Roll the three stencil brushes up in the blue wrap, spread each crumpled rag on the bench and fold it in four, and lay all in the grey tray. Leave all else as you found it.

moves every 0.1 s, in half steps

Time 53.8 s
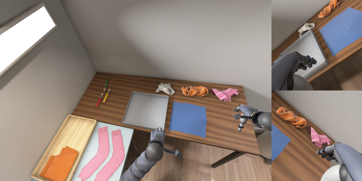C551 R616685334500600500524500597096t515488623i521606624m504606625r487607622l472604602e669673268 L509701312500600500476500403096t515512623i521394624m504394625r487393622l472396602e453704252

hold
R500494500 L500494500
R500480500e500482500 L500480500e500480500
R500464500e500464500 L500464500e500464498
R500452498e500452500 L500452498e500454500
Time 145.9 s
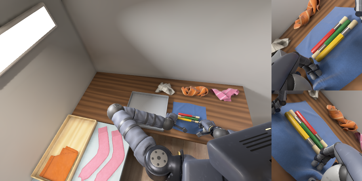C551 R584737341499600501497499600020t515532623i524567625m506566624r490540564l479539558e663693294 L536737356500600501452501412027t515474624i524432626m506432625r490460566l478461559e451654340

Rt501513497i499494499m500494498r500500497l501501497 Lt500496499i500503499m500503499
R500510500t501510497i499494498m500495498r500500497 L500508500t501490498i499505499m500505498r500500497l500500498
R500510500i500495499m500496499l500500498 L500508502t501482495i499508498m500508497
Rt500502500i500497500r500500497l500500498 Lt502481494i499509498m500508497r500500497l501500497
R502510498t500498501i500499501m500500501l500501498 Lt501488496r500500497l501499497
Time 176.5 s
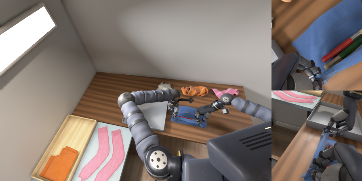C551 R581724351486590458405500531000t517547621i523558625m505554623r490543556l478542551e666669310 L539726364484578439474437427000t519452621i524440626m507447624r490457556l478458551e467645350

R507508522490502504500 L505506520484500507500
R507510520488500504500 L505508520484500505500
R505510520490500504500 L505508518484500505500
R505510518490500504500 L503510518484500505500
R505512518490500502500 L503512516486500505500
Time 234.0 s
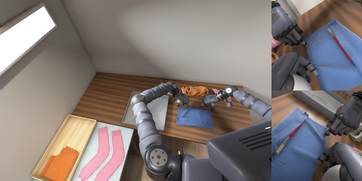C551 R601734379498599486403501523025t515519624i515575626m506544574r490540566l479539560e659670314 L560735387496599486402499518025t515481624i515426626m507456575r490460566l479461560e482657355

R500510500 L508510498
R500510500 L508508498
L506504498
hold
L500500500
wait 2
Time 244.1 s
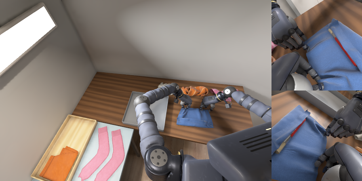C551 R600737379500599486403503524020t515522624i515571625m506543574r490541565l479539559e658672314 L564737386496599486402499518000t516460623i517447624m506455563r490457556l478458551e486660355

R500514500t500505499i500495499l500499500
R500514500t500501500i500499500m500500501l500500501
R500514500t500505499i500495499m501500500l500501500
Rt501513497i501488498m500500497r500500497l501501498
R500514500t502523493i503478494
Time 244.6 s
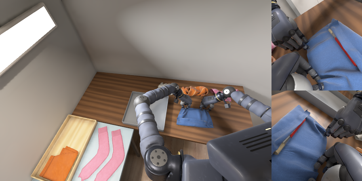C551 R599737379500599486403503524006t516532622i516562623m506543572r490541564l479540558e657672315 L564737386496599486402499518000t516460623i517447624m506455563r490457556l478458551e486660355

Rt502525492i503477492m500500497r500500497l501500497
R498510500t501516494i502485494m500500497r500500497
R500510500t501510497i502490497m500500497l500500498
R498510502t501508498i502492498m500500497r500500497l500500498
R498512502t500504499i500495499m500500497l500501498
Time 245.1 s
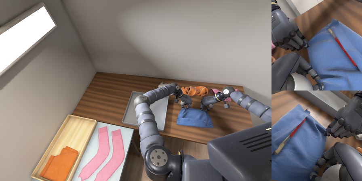C551 R599738379500599486403504524000t517540621i518554622m506543568r490541560l479540555e657672315 L564737386496599487402499518000t516460623i517447624m506455563r490457556l478458551e486660355

R498512500t499502500i499498500m500500497r500501497l500501498
Rt499500501i499501501m500500497l500501498
Rt499498502i499503502m500501498r500501498l500501498
Rt499497502i499504502r500501499
Ri499504502m500501501r500500501l501500501
Ri499505502m500500503r500500503l501499502
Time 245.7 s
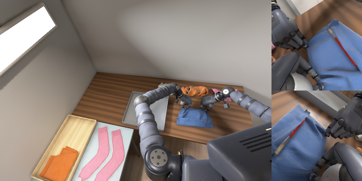C551 R599737379500599486403504524000t516539622i517554623m506544564r490542557l478541552e657672315 L564737386496599487402499518000t516460623i517447624m506455563r490457556l478458551e486660355

Rt499498501i499503501m500499505r500499504l501499503
R500512500t500506499i501496499m500499503l500499502
Rt501514495i502487495m500500501r499500500l500500501
R498510502t502523489i504479489m500501498r500501498l500501498
R496510502t503524489i505478489m500500497r500500497
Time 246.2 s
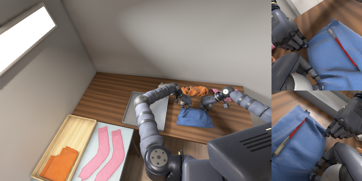C551 R598737379501599486403504524000t516540623i517554623m506544567r490541560l478541554e656672315 L564737386496599487402499518000t516460623i517447624m506455563r490457556l478458551e486660355

Rm500500497r500501497
Rt503525488i505477488m500500497l500501498
R500508500r500501498
Rm500501498r500501498
Rl500500499
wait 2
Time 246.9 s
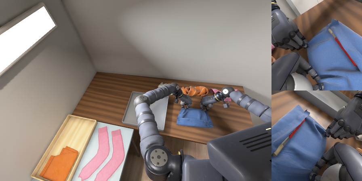C551 R598737379501599486403504524000t516540623i517554623m507545563r490543556l478542551e656672315 L564737386496599486402499518000t516460623i517447624m506455563r490457556l478458551e486660355

R498506498500498500500 L498510498502502500500
R498500496502498500500 L498504496
R498494494506500500500 L498498494504500498500
R498486492508500500500 L498490490506500498500
R498482490508500500500i505476488 L496484490508500498500
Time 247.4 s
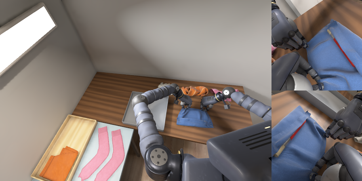C551 R598735378501599490403503523000t516540623i517554623m507545563r490543556l478542551e659672314 L564736385497599490402499518000t516460623i517447624m506455563r490457556l478458551e484659355

R498480490508500500500 L496480492508500496500
R500482492508500500500t503526488 L498482492506500496500
R498482494508500500500 L498482492506500498500
R498482492506500500500i505476487 L498482492508500498500
R498482492506500500500t503527487 L498482492508500498500
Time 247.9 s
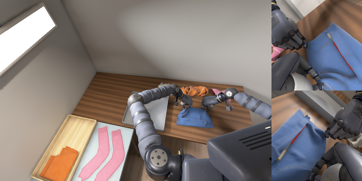C551 R597731376501600497403501523000t516540623i517553624m507545563r490543556l478542551e664670311 L564731383499600498402500518000t516460623i517447624m506455563r490457556l478458551e478655354

R500486492506500500500i505475487 L498486494506500498500
R500490494504500500500 L500490496
R500496498502500500500
R500498500
L498500500
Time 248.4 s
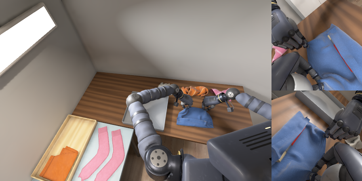C551 R598729376501600499403501523000t516539623i517553624m507545563r490543556l478542551e666669309 L564729383500600499402500518000t516460623i517447624m506455563r490457556l478458551e476653354

hold
L500498498502500500500
R498496496504500500500 L500494496504500500500
R496488490506500498500 L498488492506500498500e488484498
R495482484510500496500 L495482484510500498500e478472495
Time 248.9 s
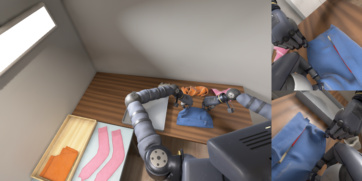C551 R597727375501600503403501523000t516539623i517553624m507545563r490543556l478542551e667668308 L563727382500600503402500518000t516460623i517447624m506455563r490457556l478458551e475651353

R493476480512500496500e523482485 L495476478512500496500e476470495
R491478476512500496500 L493476476512500496500
R493476476512500498500 L495476476512500496500
R493484474512500498500 L493482476512500498500
R493484474514500497500 L493484474514500499500
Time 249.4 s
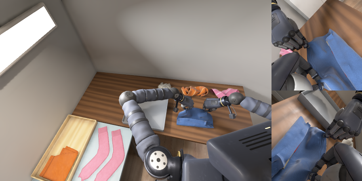C551 R595721369504599515403500524000t516539623i517553624m507545563r490543556l478542551e673664304 L562721376503599515402500518000t516460623i517447624m506455563r490457556l478458551e469643351

R491488472514498497500 L493486472514500499500
R491488470514500497500 L493488470514500497500
R491490468514500497500 L493490470516500497500
R493490468516500497500 L491492468516500497500
R493494466514500497500 L491494466514500499500e484488491
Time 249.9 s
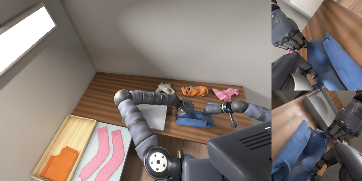C551 R594718361507596529403500523000t516539623i517553624m507545563r490543556l478542551e678663298 L560718368505596529402500518000t516460623i517447624m506455563r490457556l478458551e464637349

R493498466514500495500 L491498466514500499500e478508489
R491502468514500495500 L493500468516502497500e474528487
R491506468516500497500 L491504468516500497500e471540485
R489506468516500497500 L491506468516500497500
R491510466516500497500 L491510468516500497500
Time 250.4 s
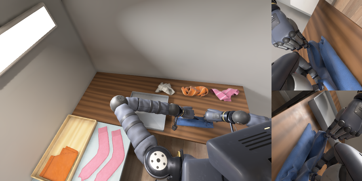C551 R591719353511590542403500524000t516539623i517553624m507545563r490543556l478542551e680666293 L558719360508590542402500518000t516460623i517447624m506455563r490457556l478458551e457644345

R493510470516500495500 L493510470518500497500
R493514470516500495500 L493514470518500497500
R493516472516500497500 L493516472518500497500
R493520472516500497500 L493518474518500497500
R493522474518500495500 L493522476518500497500
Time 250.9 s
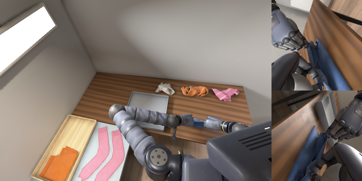C551 R590723345514582555403500524000t516539623i517553624m507545563r490543556l478542551e681674286 L556723353510582556402500518000t516460623i517447624m506455563r490457556l478458551e452656340

R493524476518498495500 L495526476518500497500
R495526480516500495500 L495526478516500497500
R495528482516500497500 L497526482516500497500
R495530484516500497500 L497528484516500497500
R497530486516500497500 L497530484516502497500
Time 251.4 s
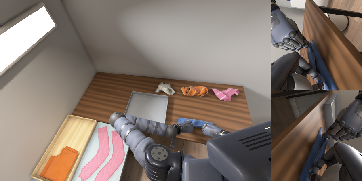C551 R589730341517572567403500524000t516539623i517553624m507545563r490543556l478542551e679683279 L555730348513572568402500518000t516460623i517447624m506455563r490457556l478458551e450669335

R498524488512500496500 L496526490514500499500
R498518492508500496500 L498520494510500498500
L500510496
R500504500502500500500
hold
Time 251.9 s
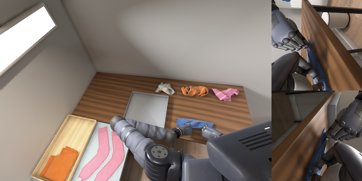C551 R588733340518568571403501524000t516539623i517553624m507545563r490543556l478542551e678687275 L555733347514568572402500518000t516460623i517447624m506455563r490457556l478458551e450674332

hold
R500500500506500498500e500500496 L500500500506500498500
R500502498514500497500e496508488 L500502498514500499500
R498504496522500495500 L498504496522500497500
R498504494528500493500 L498504496530500493500
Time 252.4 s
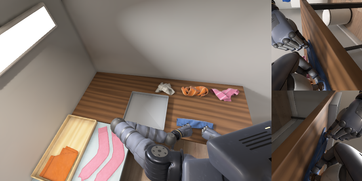C551 R588733340520559578403500524000t516539623i517553624m507545563r490543556l478542551e677689272 L555733347515559580402500518000t516460623i517447624m506455563r490457556l478458551e450677330

R498504494532500491500 L498504496532500493500e499532476
R498504494532500491500 L498504494532500493500
R498504496532500491500 L500504494532500493500
R498504496532500491500 L500504496534500493500
R498504496534500491500 L500504498534500493500
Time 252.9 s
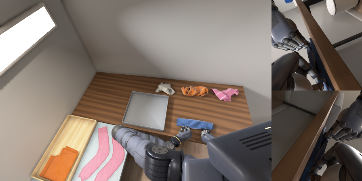C551 R588733339523532592403501524000t516539623i517553624m507545563r490543556l478542551e674697263 L555733346517531593402500518000t516460623i517447624m506455563r490457556l478458551e450686323

R498504496532498493500 L498504496532500495500
R500502496526498495500 L500504496526500495500e510518494
R500502498518500495500 L500502498518500497500
R500502500510500496500 L500500500510500498500
hold
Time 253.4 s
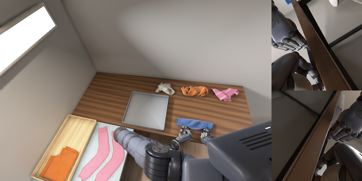C551 R588733338523514596403500524000t516539623i517553624m507545563r490543556l478542551e671700258 L554733345518514597402500518000t516460623i517447624m506455563r490457556l478458551e452690321

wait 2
Rt502521491i504481491 Lt502480491i504519491
R502500498t501518493i503484493 L498500502t501482493i503516493
Rt501513496i502489496m500500502r500499502l500499501 Lt500487495i502512495m500500502r500501502l501501501
R502500498t500502499i500499499m500497504r500499503l500499502 L496500500t499499499i500501499m500501505r500501504l500500503
Rt499494501i499507501m500499509r500498508l501498507 Lt499506501i499494501m500503508r500502508l500502504
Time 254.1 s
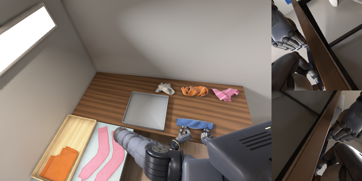C551 R588733338523514596403500524000t516539624i517554624m507544565r490542558l478541552e671700258 L554733346518514597402500518000t516460623i516446624m506455565r490458558l478459552e451690321

R504500498t499493501i498508501r500499505l501499505 L496502500t499508501i499492501m500501508r500501505l501502507
Rt499491501i498510501m500501506 Lt499510502i498490502m500500506l501502505
Ri499505500r500500502l500500502 L498500500t500506501i499494501r500500502l500501504
R502500500t500495500i500504500 L498500500t500504500i499496500m500500502
R504500498t500496500i500503500m499500501r500500502 L496500500t500502500i500498500r500500502
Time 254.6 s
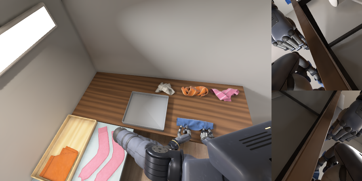C551 R589733338523514596403500524009t515530624i515564625m507544574r490541564l478540558e672699258 L553733346518514597402500518009t515470625i515436626m507457574r490459564l478461560e451689320

R504500498i499504500r500500502l500500501 Lt500504500i500497500
Rt500498500 L498500500t500503500r500501501
Ri500502500 Li500498500
Rl501499501
hold
hold
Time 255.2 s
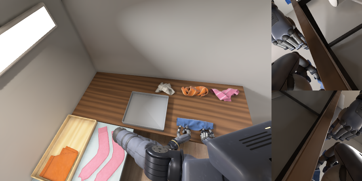C551 R590733338523514596403500524014t515527624i515567625m506544574r490541566l479539560e672699257 L553733346518514597402500518014t515474624i515433626m507457574r490460566l478461560e450689320

R500498492 L494498492
R501496482 L491494486
R501492476 L489490482
R505488478498502502500 L489486482496498500500
R510484488488502504500 L488484492488492500500
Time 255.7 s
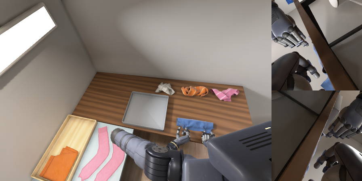C551 R590732333524516596403500524014t515527624i515567625m506544574r490541566l479539560e673698255 L550731342517516597401500517014t515474624i515433626m507457574r490460566l478461560e448688319

R516482499478502505500 L492480504478486501500
R518478507474502507500e525468515 L495476514472482501500
R522478509474502507500e527462519 L497474516472482501500
R524478509474502507500 L497476520472482501500
R526478511474502507500 L499476520472484501500
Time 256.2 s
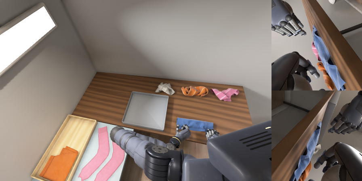C551 R596727335524540589403500526014t515527624i515567625m506544574r490541566l479539560e680689258 L548726346502540592400502501014t515474624i515433626m507457574r490460566l478461560e448686320

R526480511472502507500 L499478520472484501500
R526482513472502509500t500499500 L499480520472482501500t500501500i500499500
R526484511474502509500 L499482520472482499500
R526486509474502509500t500498500i499501500 L497484520474482497500t500503500i500497500e513484527
R524488509474502509500 L497486518474482493500
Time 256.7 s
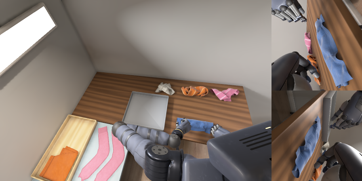C551 R602723337521562576404500527015t515525624i515568625m506544574r490541566l479539560e686677262 L547722350489561578401502485016t515475624i515431626m507457574r490460566l478461560e451682326

R524490509476502511500i500502500 L497488518474480491500t500503500i499496500
R526492509476500511500 L497488518474480489500t500502500
R528492509476500511500t501498500i500502500 L497488518476480489500t501503500i500497500
R528492509476500511500 L497490518476480489500t500503500i500498500
R526492507474500511500t500498500i499502500 L499490520476480489500t500503500i500497500
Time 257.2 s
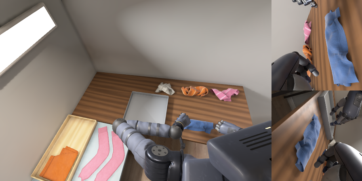C551 R609722339515579560404497528019t515523624i515570625m506544574r490541566l479539560e691665263 L546720355484579559406506466022t515479624i515427626m507457574r490460566l478461560e452679330

R526492509474502511500 L499490520474480489500t500503500
R526492509476502511500t500498500i500502500 L497490520474482489500t500503500i500497500
R528494509476502511500 L497492520476482489500t500503500i500497500
R528494507476500511500t500498500i500502500 L497492518476480489500t500503500i500497500
R528496507474500511500 L497494520476480489500t500503500i500497500
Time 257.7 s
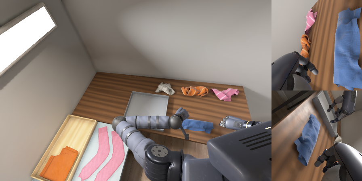C551 R616720341507591541405494529022t515521624i515572625m506544574r490541566l479539560e693656264 L546718359484592537414506448029t515484624i515422626m507457574r490460566l478461560e452676332

R528496509474502511500t500498500i500502500 L499494520476480489500t500503500i500497500
R528496509476502511500 L499496520476480491500t500503500i500497500
R526498507476500511500 L499496518476482491500t500503500i500497500
R522498505480500507500 L497498516480486491500
R514498505486500505500 L498498512486488493500
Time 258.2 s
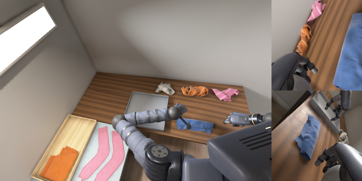C551 R623720342499598521405492531024t515520624i515574625m506544574r490541566l479539560e693653266 L546717363488598515424501435035t514487624i515418626m507457574r490460566l478461560e452675333

R506498502492500504500 L500498506492494496500
hold
L500500500
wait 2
Lt500503500i501496500m499500504
Lt500510501i503489501m499498520
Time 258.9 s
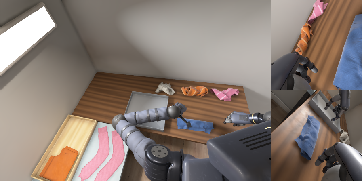C551 R623720342498598519405492532024t515520624i515574625m506544574r490541566l479539560e693653267 L546717363489599513425500434037t514489625i515416626m506457577r490460566l478461560e452674333

Lt501518500i505481500m498478542
Lt501519499i506481499m500445545
Lt501515498i506488498m501446529
Lt500508498m502460508
Lm501482499
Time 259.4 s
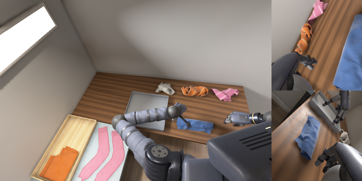C551 R623720342498598519405492532024t515520624i515574625m506544574r490541566l479539560e693653267 L546717363489599513425500434096t515511623i523395624m506402626r490460566l478461560e452674333

hold
hold
hold
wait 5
L512500496500494500500t500499500i500501500m500501500e516502511
L528500491498486498500t500496501i500504501m500504500e533514519
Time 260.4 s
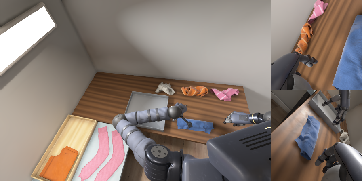C551 R623720342498598519405492532024t515520624i515574625m506544574r490541566l479539560e693653267 L547717363489599512427500432096t515512623i523395624m506394625r490460566l478461560e453674334

L547502486496476494500i500503501e553530524
L555504484496472494500t500495501i500505501m500504500
L557504482496470494500t500493502i500503501m500501501
L553506482496468492500t500489502i500505501m500504501r500500499l501499498
L549508484496468492500t500498500i500501500m500501500r500500501l501500500
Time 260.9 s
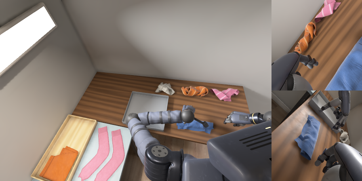C551 R623720342498598519405492532024t515520624i515574625m506544574r490541566l479539560e693653267 L562719358493600506448502415085t515501625i523402626m506400626r490460565l479461559e470684340

L543510486496468492500t500492501i500504501m500505500r500500499l500500499
L538510487496468492500t500502499i500500499m500502499r500500501l500500501
L533512487494470494500t500498499i500502499m500505500
L526512489494470494500m500505500
L522514489496472494500t500498499i500504499m500505500e538520493
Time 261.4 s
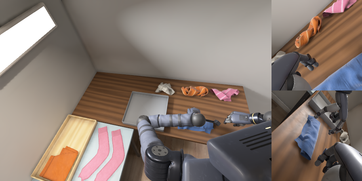C551 R623720342498598519405492532024t515520624i515574625m506544574r490541566l479539560e693653267 L571722355499600500474500403079t516499624i523405625m506406625r490460566l479461560e485693339

L518520491498482496500t500498500i500502500m500501500e526514495
L516524491t500490501i500505501m500504500r500500498l500500498
L512530492t499500500i500502500m500501500r499500500l500500499
L508532494m500501500l501500500
L502530496r500500501l500500501
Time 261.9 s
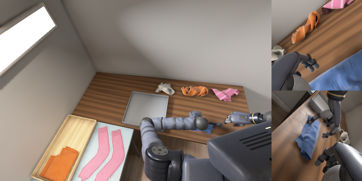C551 R623720342498598519405492532024t515520624i515574625m506544574r490541566l479539560e693653267 L574729353500600500479500402073t515497624i523409625m506409625r490460566l479461559e490696337

L500526498t500502500
L498526500
L498526500
L500520500
L500514500
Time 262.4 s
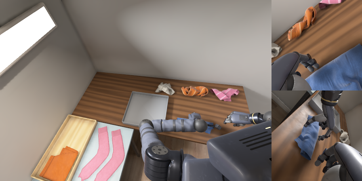C551 R623720342498598519405492532024t515520624i515574625m506544574r490541566l479539560e693653267 L574735353500600500479500402074t515498624i523409625m506409625r490460566l478461560e489698335

L500508500
hold
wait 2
Lt500497500i500503500m500501500
L500500500t500492501i500505501m500504500r500500498l501500499
Lt500497500i500503500m500502500r500499500l501500500
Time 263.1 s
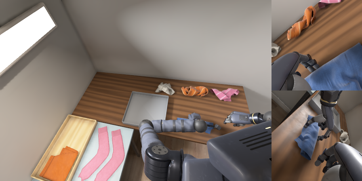C551 R623720342498598519405492532024t515520624i515574625m506544574r490541566l479539560e693653267 L574736353500600500479500402067t515493625i523412626m506411625r490460565l479461559e488699335

Lt500501500i500499500r500500501
Lt500501500i501500500m500501500r500500501
L500500502t500494500i500504500m500504500r500500499l500500499
Lt500499500i500502500m500501500r500500499l499500500
Lt500492500i500504500m500504500r500500498l500500499
L500502500t500501500i500501500m500501500r500500501l500500501
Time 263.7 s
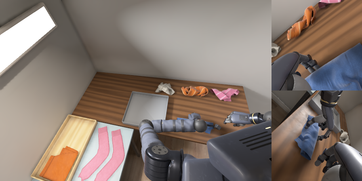C551 R623720342498598519405492532024t515520624i515574625m506544574r490541566l479539560e693653267 L574736353500600500479500402062t515491625i524415625m506413625r490460565l478461559e488699335

Lt500495500i500504500m500504500r499500500l501500500
L500502500t501488499i500507500m500507499r500499498l500500498
L502500502t501481497i499511499m500510498r500500497l501500497
Lt501484497i499510499m500510498r500500497
L500500500t500490498m500508499r500500497l501499497
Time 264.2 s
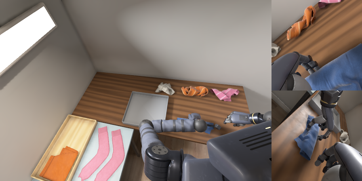C551 R623720342498598519405492532024t515520624i515574625m506544574r490541566l479539560e693653267 L574736353500600500479500402048t515483624i523420625m506420625r490460563l479461557e489699335

Lt500493499i500507500m500506500r500500497
Lt500495500i500505500m500504500r500500497l500500498
L500500500t500496500i500504500m500503500r500499497l500500498
Lt500496500r500499499l500499499
Lt500497500i500503500m500502500r500499501l500499501
Li500502500r500500502l500500502
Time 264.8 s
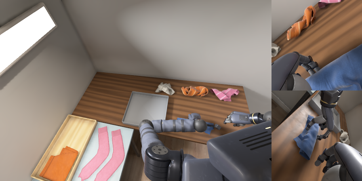C551 R623720342498598519405492532024t515520624i515574625m506544574r490541566l479539560e693653267 L574736353500600500479500402048t515486625i524422626m506422625r490459560l479459554e489699335

Lt501492499i500504499m500503499r500500503l500501502
Lt501485498i499507499m500506499r500500501
Lt502478496i499511498m500510498r499499498l500499499
Ll501499498
Lt501478496r500500497l501499498
Li499512498r500499497l500499498
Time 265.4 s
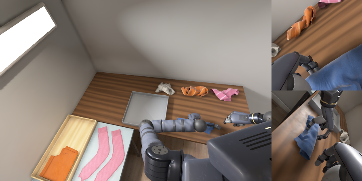C551 R623720342498598519405492532024t515520624i515574625m506544574r490541566l479539560e693653267 L574736353500600500479500402047t515485624i524423625m506423625r490458559l479459554e489699335

Lm500510498l500500498
Ll500499498
Lr500499499
hold
hold
hold
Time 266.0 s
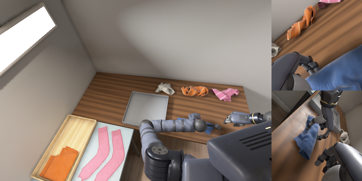C551 R623720342498598519405492532024t515520624i515574625m506544574r490541566l479539560e693653267 L574736353500600500479500402046t515485624i524423625m506424625r490457556l478458551e489699335

hold
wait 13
L500494498506500498500
L498486496512500496500
L498476494520500495500
L498472494526500495500t502477496e498496504
